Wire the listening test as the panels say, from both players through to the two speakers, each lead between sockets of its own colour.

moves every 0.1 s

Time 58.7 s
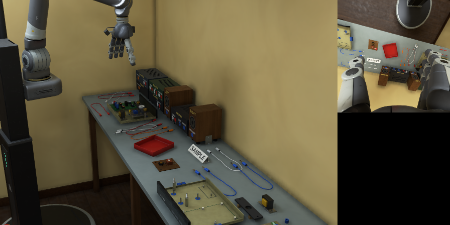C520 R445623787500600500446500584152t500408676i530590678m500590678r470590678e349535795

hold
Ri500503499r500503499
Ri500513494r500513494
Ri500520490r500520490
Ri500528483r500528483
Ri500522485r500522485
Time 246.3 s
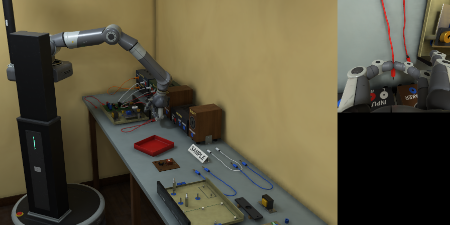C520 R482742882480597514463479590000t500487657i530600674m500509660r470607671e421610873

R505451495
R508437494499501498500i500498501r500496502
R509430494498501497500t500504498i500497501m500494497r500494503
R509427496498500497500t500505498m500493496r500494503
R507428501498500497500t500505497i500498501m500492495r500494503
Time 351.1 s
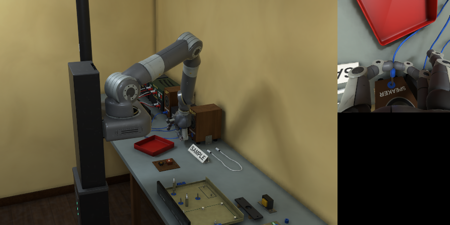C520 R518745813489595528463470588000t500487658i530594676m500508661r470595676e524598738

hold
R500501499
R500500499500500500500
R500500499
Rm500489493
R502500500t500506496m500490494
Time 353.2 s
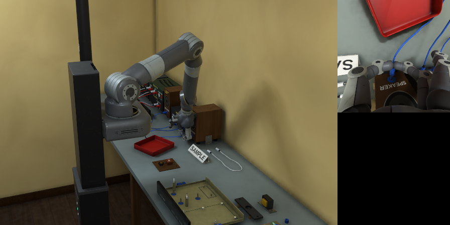C520 R522744814492595531460469586000t500487659i530604672m500508661r470603672e525597737

R505500502502500496500i500502499r500502499
R506500502502501496500
R507499502502501496500
R506499502
R506499502501500498500
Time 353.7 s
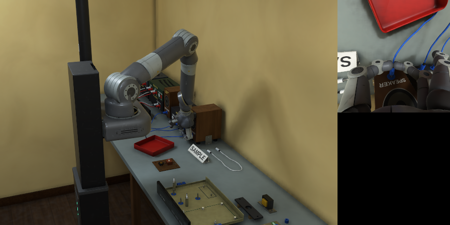C520 R524744816498594533459469586000t500486659i530605671m500508661r470606671e520595741

R507499502501500497500
R507499503501500497500
R509498503501500498500
R510498504501500498500
R512498504
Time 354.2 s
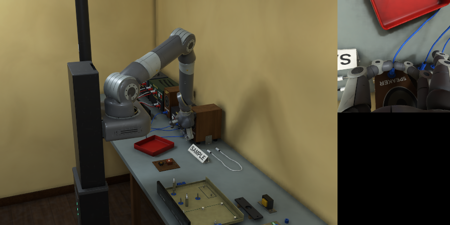C520 R525744816501594535458469585000t500486659i530605671m500509661r470606671e517593744

R511498504
R511498504
R511498504
R512497504
R514497505
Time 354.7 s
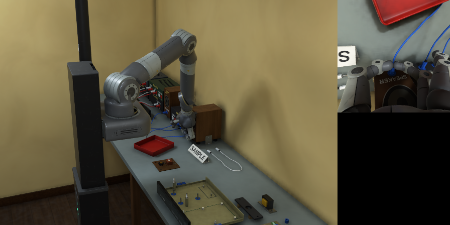C520 R527744817501594534458470585000t500486659i530605671m500509661r470606671e518595743

R517497506
R519496507
R521496508
R502501501500500500500 B500500500
R501500500501500499500
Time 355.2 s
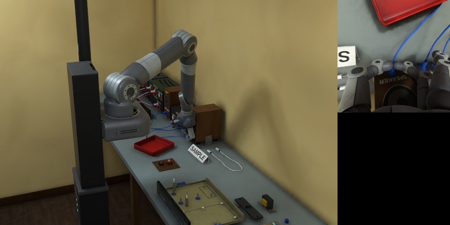C520 R527744817501594534458470586000t500486659i530605671m500509661r470606671e519595742

hold
R503499500
hold
R502499500
hold
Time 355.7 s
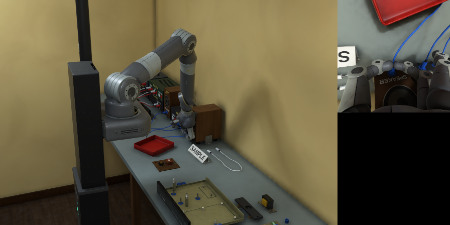C520 R527744817501594534458469585000t500486659i530605671m500509661r470606671e518594743

R501498499501500499500t500503498i500502498m500496498r500502499
R499498498t500499499i500510493m500502499r500510494
R498499498t500495499i500516489m500507499r500515489
R497499498t500494499i500514490m500509499r500515488
R498498497i500510492r500511491
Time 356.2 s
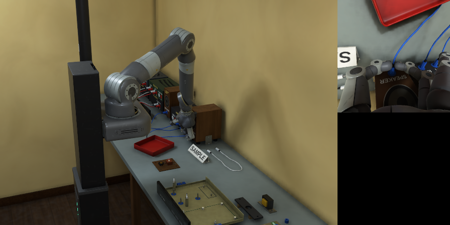C520 R526744816502594535458469585008t500483658i530620661m500514660r470619662e516593744

R499496494
R501491484498501500500t500499500
R503485472497502500500
R504480458496504501500i500501499
R506480445494506501500
